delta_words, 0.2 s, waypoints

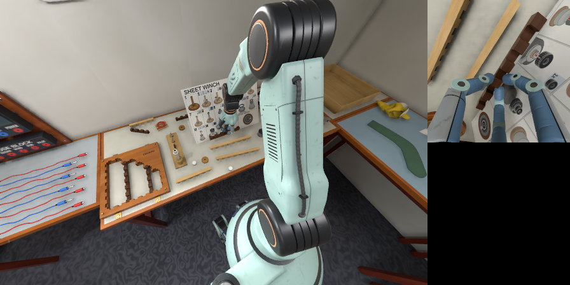R 75 621 492, 0 100 0, -40 0 92, 16, tips 0 -17 147, 13 8 147, -13 8 147. Base. Camera 693, 0 83 55, 100 0 0

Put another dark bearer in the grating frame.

R left 7 up 4 near 1 ccw 1 close 15t500507497i495496497m505495497 B500500500
